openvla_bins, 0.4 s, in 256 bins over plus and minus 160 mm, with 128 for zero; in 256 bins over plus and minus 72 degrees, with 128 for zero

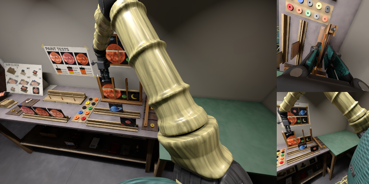R -267 -119 876, 0 80 60, 14 -60 79, 20. Base. Head -38 37. Camera 661, 0 -80 -60

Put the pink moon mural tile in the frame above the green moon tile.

127 122 118 128 128 128 50 128 128 128 128 128
